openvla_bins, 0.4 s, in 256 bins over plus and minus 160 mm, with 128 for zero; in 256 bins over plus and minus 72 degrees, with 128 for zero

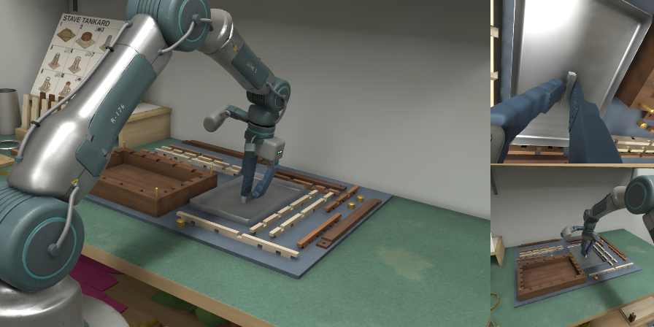R 8 65 1297, -18 90 39, -81 -36 46, 16. Base. Camera 506, 6 -95 -32

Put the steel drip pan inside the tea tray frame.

128 132 129 128 128 128 46 128 128 128
